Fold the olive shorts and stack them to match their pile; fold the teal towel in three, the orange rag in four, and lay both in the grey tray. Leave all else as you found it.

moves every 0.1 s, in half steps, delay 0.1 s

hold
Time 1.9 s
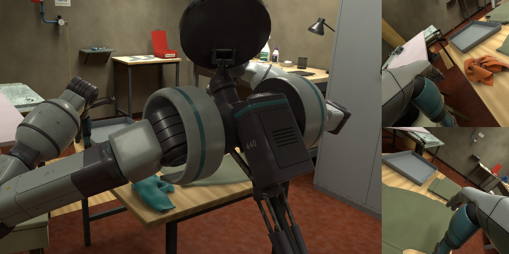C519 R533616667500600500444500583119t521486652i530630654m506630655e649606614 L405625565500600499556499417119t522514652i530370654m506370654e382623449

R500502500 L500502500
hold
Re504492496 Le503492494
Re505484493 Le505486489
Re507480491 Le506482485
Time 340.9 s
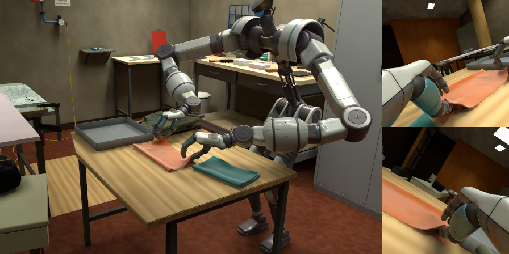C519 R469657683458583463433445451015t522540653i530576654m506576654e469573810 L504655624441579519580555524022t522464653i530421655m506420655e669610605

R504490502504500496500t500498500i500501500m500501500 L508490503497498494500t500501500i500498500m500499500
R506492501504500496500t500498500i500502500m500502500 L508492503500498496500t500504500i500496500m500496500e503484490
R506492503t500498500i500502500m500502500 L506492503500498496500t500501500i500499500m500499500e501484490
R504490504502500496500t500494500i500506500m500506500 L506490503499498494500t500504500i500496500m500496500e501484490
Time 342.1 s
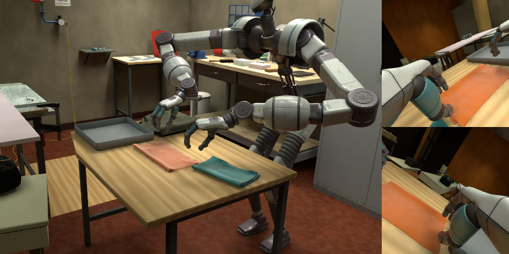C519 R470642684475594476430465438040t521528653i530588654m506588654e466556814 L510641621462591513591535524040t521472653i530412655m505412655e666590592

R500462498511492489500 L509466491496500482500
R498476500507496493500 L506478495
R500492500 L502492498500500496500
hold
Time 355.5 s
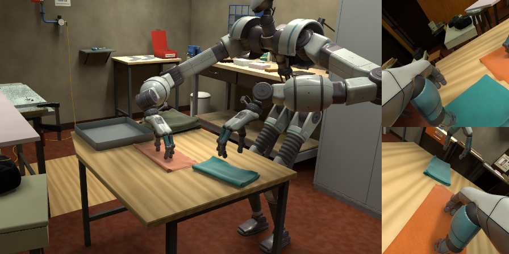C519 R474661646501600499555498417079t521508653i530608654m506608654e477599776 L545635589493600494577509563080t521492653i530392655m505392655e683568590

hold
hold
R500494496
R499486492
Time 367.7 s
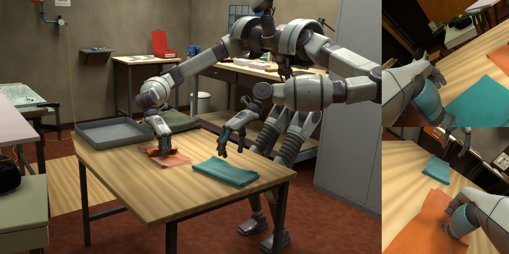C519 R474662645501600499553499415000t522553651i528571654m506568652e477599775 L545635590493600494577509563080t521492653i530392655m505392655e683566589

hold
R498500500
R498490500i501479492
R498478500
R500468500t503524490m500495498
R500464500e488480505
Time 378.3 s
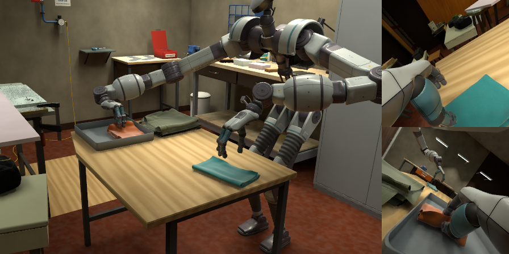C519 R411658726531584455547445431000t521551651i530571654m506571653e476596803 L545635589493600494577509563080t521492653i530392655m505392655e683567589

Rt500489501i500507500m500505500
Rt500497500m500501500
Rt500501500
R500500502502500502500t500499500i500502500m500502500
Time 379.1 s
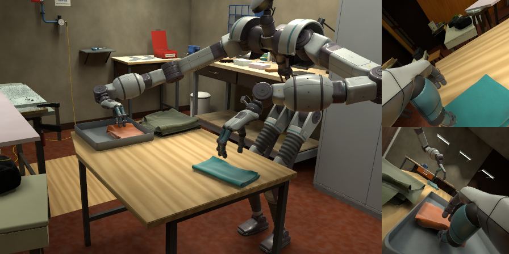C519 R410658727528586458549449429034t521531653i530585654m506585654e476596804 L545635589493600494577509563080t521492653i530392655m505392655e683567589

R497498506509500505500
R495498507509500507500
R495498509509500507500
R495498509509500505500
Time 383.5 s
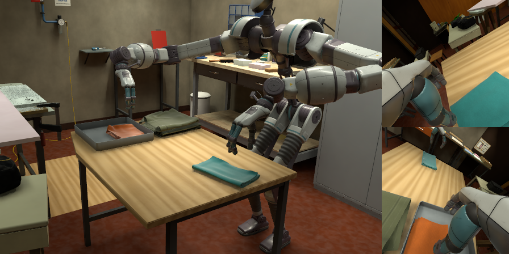C519 R426622711498600504532505405089t522503653i530613655m505613654e473573827 L554628582493600494577509563080t521492653i530392655m505392655e691555591

R553498452498512500500 L531482474
R553498452498512500500 L533482474
R557498450498512498500 L535482474
R559496447498512498500e497504486 L537484472
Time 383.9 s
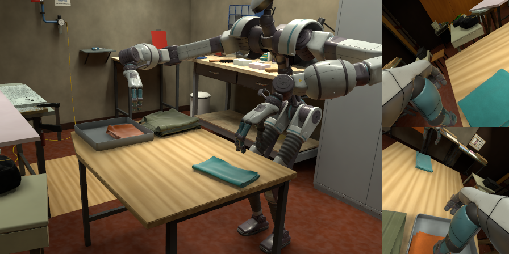C519 R437621701499600505523505403090t521502653i530613655m505613654e473574825 L561624576493600494577509563080t521492653i530392655m505392655e697546593

R558498445498514500500e494500483 L539484470
R560498445498514500500 L539484470
R562500443498514500500 L539486472
R562498441498514500500 L539486472
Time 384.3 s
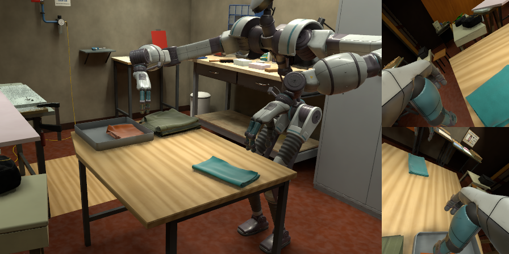C519 R450621689499600504513504401090t521502653i530613655m505613654e472575821 L569621570493600494577509563080t521492653i530392655m505392655e703536597

R564500441500516500500 L541486471
R568500440500518500500 L541488473
R568502440498520500500e496514458 L539490474
R568504440498520500500e495512454 L540488476
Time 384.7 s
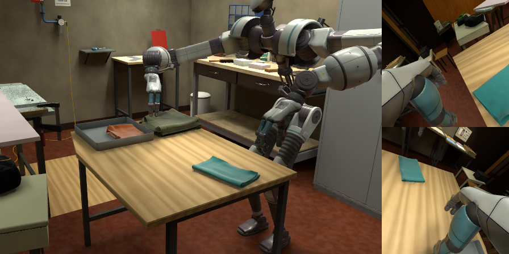C519 R464620676500600504501504400090t521502653i530613655m505613654e471578813 L578618564493600494577509563080t521492653i530392655m505392655e708527601

R568506440498520500500 L538488476
R570506438498520500500 L538488476
R572508438498520502500 L536490478
R570510438498520502500 L534490478e512476517
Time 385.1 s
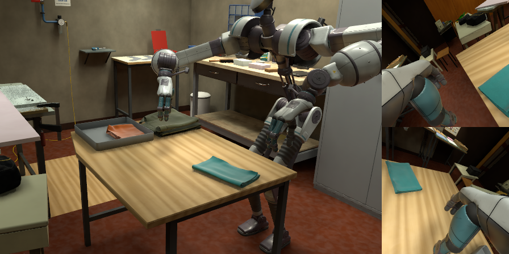C519 R478622663501600503485503401090t521502653i530613654m506613654e470582802 L586616559493600494577509563080t521492653i530392655m505392655e711519605

R570510438498520500500 L532492480
R568512438498520500500e508526425 L530492483
R568514440498520502500e512526422 L529494485
R568514442498520502500e517528420 L527494485
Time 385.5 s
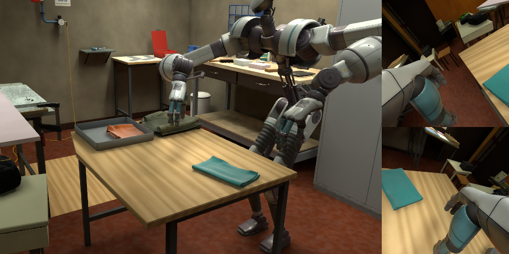C519 R493624650501600502471502404090t521502653i530613654m506613654e471588786 L592614555493600495577509563080t521492653i530392655m505392655e714513608

R566512441498520500500e521528417 L525492485
R564514441498520502500e525526417 L523494487
R562516443498520502500e527526419
R558516445498520502500 L506498497
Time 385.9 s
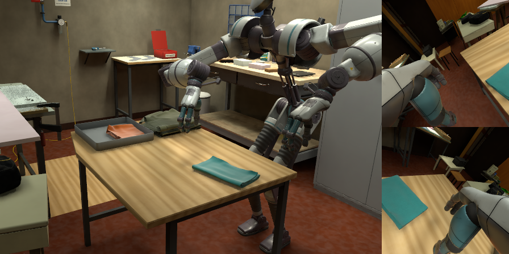C519 R507627637500600501456501410090t521502653i530613654m506613654e475594769 L597613553493600495577509563080t521492653i530392655m505392655e715508611

R555518448500518500500 L500500500
R555516448500516500500
R553518448498514502500e535516430
R549520450498512502500e533512436
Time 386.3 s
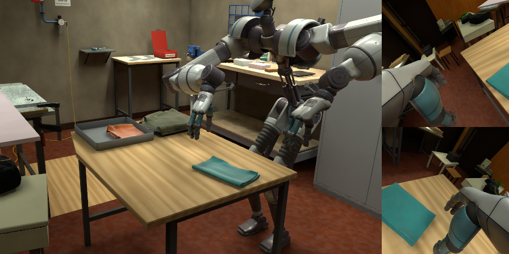C519 R518631626501600500445501417090t521502653i530613654m506613654e483599753 L597613553493600495577509563080t521492653i530392655m505392655e715508611

R545522453498510502500
R543526455500508502500
R542530457500508502500
R540532459498508500500
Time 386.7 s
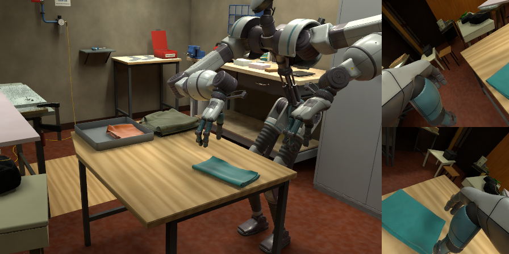C519 R528636616500600500439500421090t521502653i530613654m506613654e490602740 L597613553493600495577509563080t521492653i530392655m505392655e715508611

R538532462498508500500e532514462
R534530464498506500500
R533530466498506502500
R529530469498506502500
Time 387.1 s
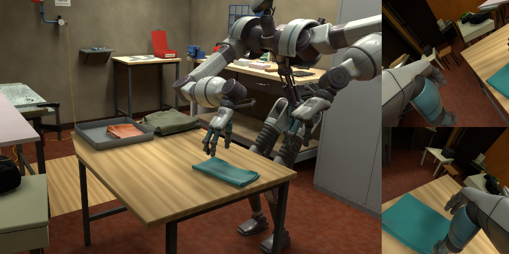C519 R535642608500600500435500424090t521502653i530613654m506613654e498605731 L597613552493600495577509563080t521492653i530392655m505392655e715508611

R529526469498506500500
R525524473500506500500
R514516484
hold
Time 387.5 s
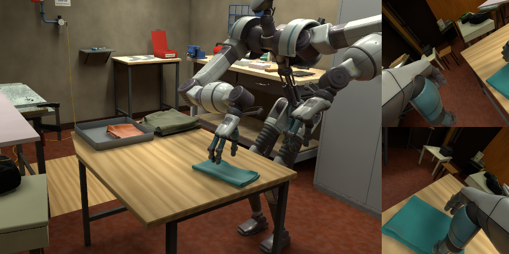C519 R541648602499600500431499427090t521502653i530613654m506613654e505608724 L597613552493600495577509563080t521492653i530392655m505392655e715508611

R498500500498500500500
hold
R500500500t500502500i500498500m500498500
R502506500i500499500m500499500e496496500
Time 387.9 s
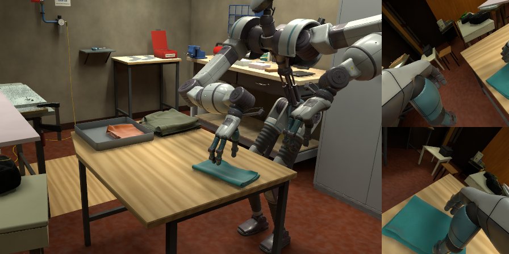C519 R541648602499600499431499427090t521502653i530613654m506613654e506609724 L597613553493600495577509563080t521492653i530392655m505392655e715508611

R502512500t500509501i500494501m500497500
R500518500t500501500i500498500m500499500
R502522500t500503500i500498500m500499500
R502524500t500510500i500493500m500496500
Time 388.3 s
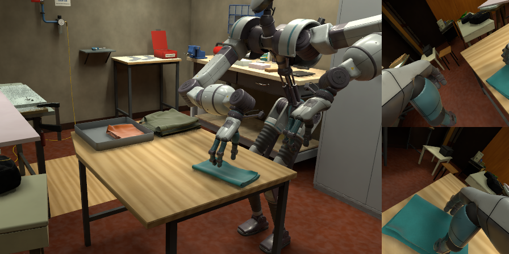C519 R541651602499600499431499427082t521507654i530609655m506611654e506609724 L597613552493600495577509563080t521492653i530392655m505392655e715508611

R504526500t500501500i500499500m500499500
R504526500t500497500i500502500
R502524500
R500518500
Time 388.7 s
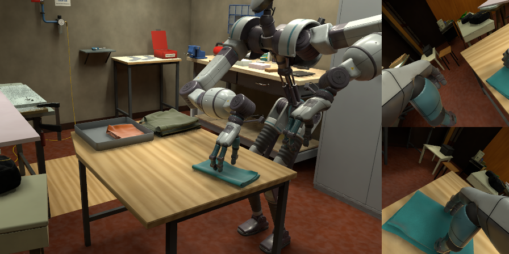C519 R542656601499600499431499427079t521509654i530608655m506609654e507611724 L597613552493600495577509563080t521492653i530392655m505392655e715508611

R502514500
R502508500
hold
R500502500
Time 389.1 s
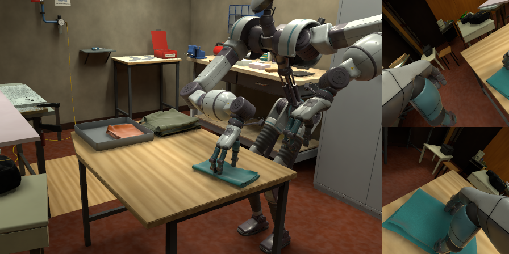C519 R542659601499600499431499427081t521507654i530609655m506609654e508613725 L597613553493600495577509563080t521492653i530392655m505392655e715508611

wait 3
R500502500
R500506500
hold
hold
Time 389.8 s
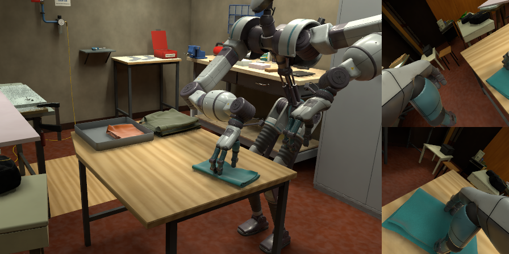C519 R542659601499600499431499427081t521507654i530609655m506610654e508613725 L597613553493600495577509563080t521492653i530392655m505392655e715508611

hold
R500504500
R500506500t500499499m501499500
R500506500
hold
Rt500499500
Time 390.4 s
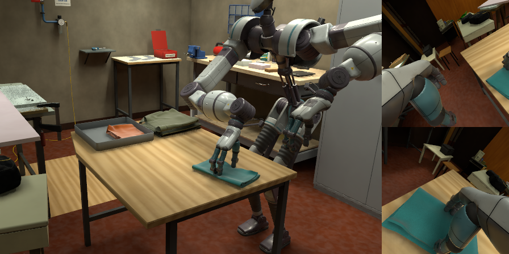C519 R542660601499600499431498427082t521507653i530609655m506609654e508613725 L597613553493600495577509563080t521492653i530392655m505392655e715508611

Ri499501499
hold
R500506500e496496498
R500508500
hold
Ri500500501m500500501
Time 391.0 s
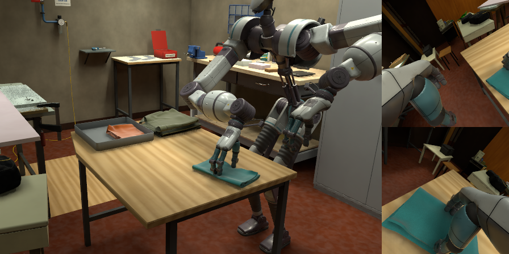C519 R542660601499600499431498427082t521506653i529609654m506609654e508613725 L597613553493600495577509563080t521492653i530392655m505392655e715508611

Rt500500501
Ri501500501
Rt500502500i501498500m500498500
Rt500505500
Rt501515499i500491500m500495499
Rt502526498i499484500m500491499
Rt502528497i499481499m500489499
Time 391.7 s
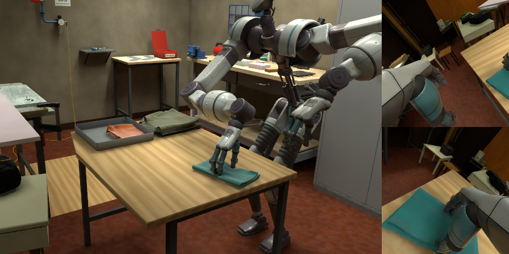C519 R542660601499600499431498427069t521515653i530604655m506606654e508613725 L597613553493600495577509563080t521492653i530392655m505392655e715508611

Rt501518497i500485498m500489499
Rt500507499m500491500
Rt499496501i500499500m500497500
Rt499485502i500508501m500504501
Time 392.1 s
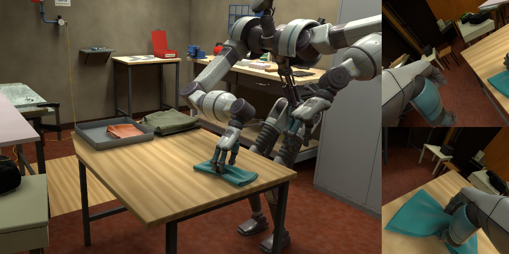C519 R542660601499600499431498427035t523536651i530589653m506593653e508613725 L597613553493600495577509563080t521492653i530392655m505392655e715508611

Rt499480502i500512501m500508501
Rt499481501i500512501m500508501
Rt499486501i500510501m500507501
Rt500490500
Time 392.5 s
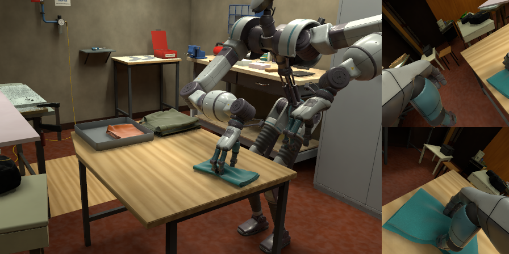C519 R542660601499600499431498427063t521517653i529600655m506600654e508613725 L597613553493600495577509563080t521492653i530392655m505392655e715508611

Rt500493500i501505500m500503501
Rt500501500i501501499m500500501
R498508500t500505500i500497499m500497500
Rt500502500i500499500m499500500
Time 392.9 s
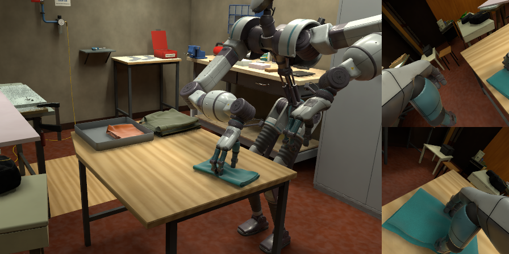C519 R542660601499600499431498427071t521511653i530604654m506602655e508613725 L597613553493600495577509563080t521492653i530392655m505392655e715508611

Rt501512499i500494500m500496499
Rt501522498i500487499m500493499
Rt502530496i500481498m500490499
Rt502523496i500484498m500489499
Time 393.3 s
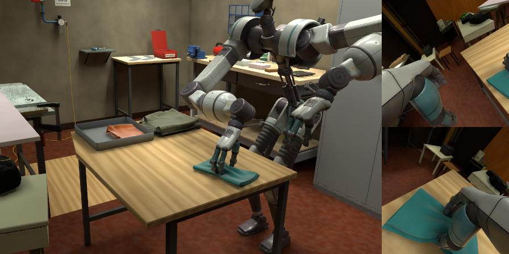C519 R542660601499600499431498427049t522527652i530595654m506597653e508613725 L597613553493600495577509563080t521492653i530392655m505392655e715508611

Rt501511498m500491499
Rt500501500i500495500m500494500
Rt499495502i500499501m500498501
Rt499488502i500505501m500503501
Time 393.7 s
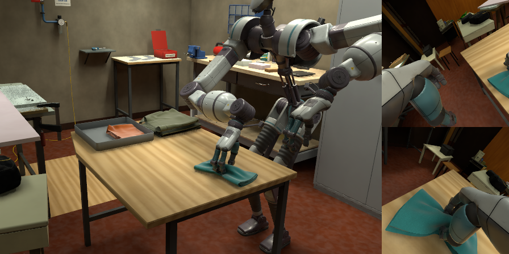C519 R542660601499600498431498427027t523539650i530585653m506588653e508613725 L597613553493600495577509563080t521492653i530392655m505392655e715508611

Rt499484502i500509501m500506501
Rt499485502i500509501m500506501
Rt499488502i500508501m500506501
Rt499492501i500506501
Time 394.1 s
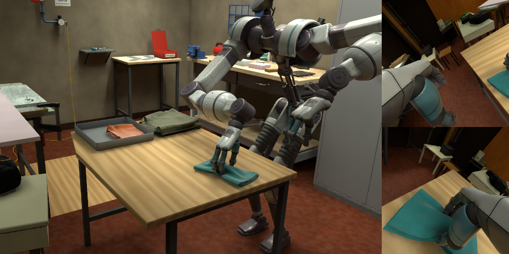C519 R542660601499600499431498427048t521524653i530592654m506593654e508613725 L597613553493600495577509563080t521492653i530392655m505392655e715508611

Rt500494500m500504501
Rt500501500i500499500m500500501
Rt501505500
Rt501515499i500492499m500497500
Rt502524495i500486497m500494498
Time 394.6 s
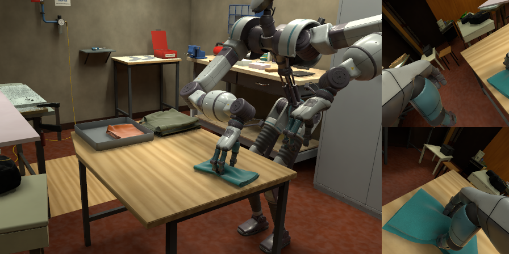C519 R542660601499600499431498427053t521521653i530594655m506595654e508613725 L597613553493600495577509563080t521492653i530392655m505392655e715508611

Rt502530493i500481496m500490498
Rt502521494i500485497m500491498
Rt500508499i500492499m500494500
Rt499499501i500496500
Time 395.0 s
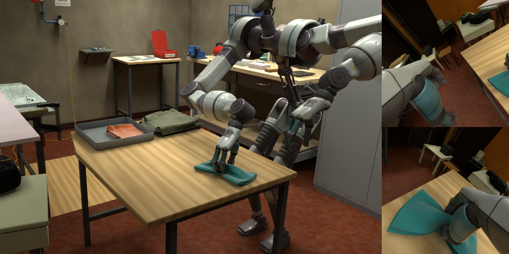C519 R542660601499600499431498427017t524546649i530581652m506587653e508613725 L597613553493600495577509563080t521492653i530392655m505392655e715508611

Rt498496502i500498501m500497501
Rt498496502i500499501
Rt499496501
Rt499497501
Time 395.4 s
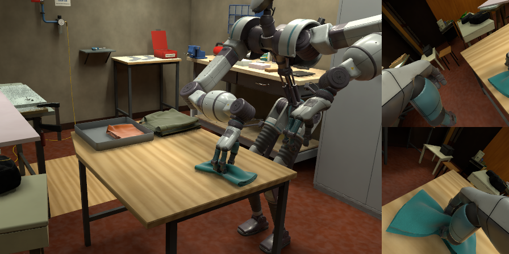C519 R542660601499600498431498427022t523540652i530580654m506585654e508613725 L597613553493600495577509563080t521492653i530392655m505392655e715508611

Ri500501500
Rt499498501
Rt499498501
Rt499498501i500501501
hold
Ri500501500
Rt500505499i500498499m500497500
Rt501509498i500495499m500495500
Rt501511497i500493499m500495499
Rt501511497i500493498m500495499
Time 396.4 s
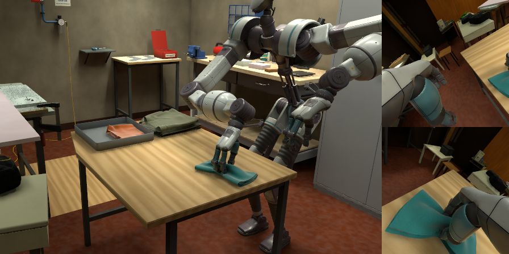C519 R542660601499600499431498427022t522539653i530580654m506583654e508613725 L597613553493600495577509563080t521492653i530392655m505392655e715508611

Rt501513496i500491497m500494498
hold
R500508502
hold
hold
Rt500511497
hold
Ri500492498
Rm501495499
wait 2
R500498500t500511497i500491498m500495499
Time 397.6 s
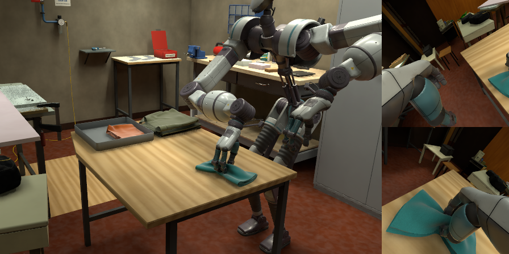C519 R542660601499600498431498427014t524544652i530577654m506580653e508613725 L597613553493600495577509563080t521492653i530392655m505392655e715508611

R498486502
R498476502m500495499
R496466500t500513496i500491497m500495499
R496460498
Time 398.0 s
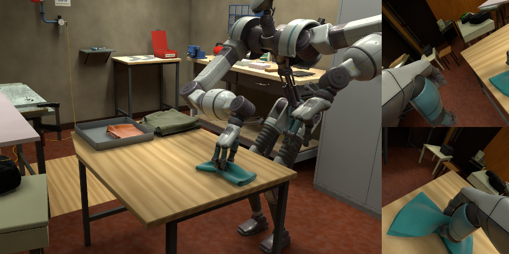C519 R542657602499600499431499427013t524544652i530576654m506578654e507612725 L597613552493600495577509563080t521492653i530392655m505392655e715508611

R496458500m500495499e489478493
R498460500
R498462500
R498470500t500514496i499491497
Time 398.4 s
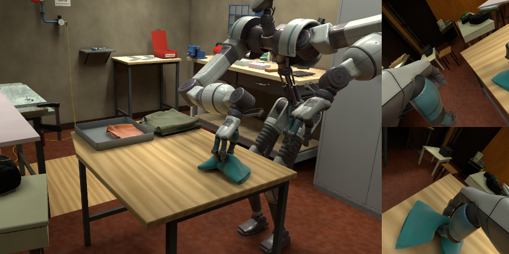C519 R541648602499600499431499427012t524544652i530575654m506577654e505608724 L597613553493600495577509563080t521492653i530392655m505392655e715508611

R498472500
R498484500i499490497
Rm500495498
hold
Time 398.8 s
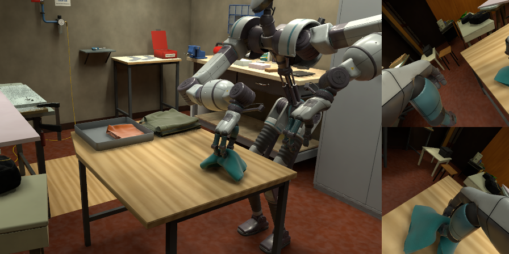C519 R541643602499600499431499427012t523544652i529576654m506577654e505607723 L597613553493600495577509563080t521492653i530392655m505392655e715508611

hold
Rt500514495
hold
hold
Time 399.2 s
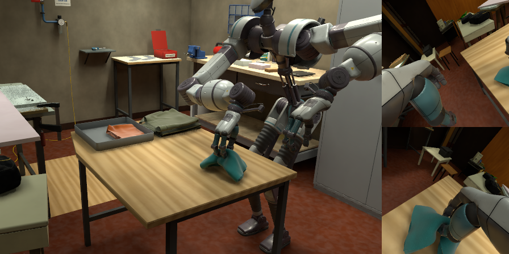C519 R541643602499600499431499427012t523544652i529575654m505577654e505607723 L597613552493600495577509563080t521492653i530392655m505392655e715508611

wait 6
R496490502502500502500
R491478507504502504500
R489470507505502506500
R487468509507502507500e489474487
R485466508507502507500e486470485
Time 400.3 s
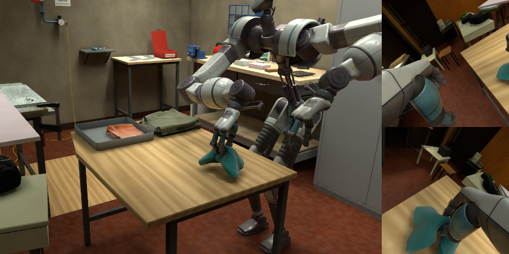C519 R539640603497600501431499428012t523544652i529575654m505577654e504605722 L597613552493600495577509563080t521492653i530392655m505392655e715508611

R481464508507502507500
R479468510509502507500
R479470510509504509500
R475476513509504509500
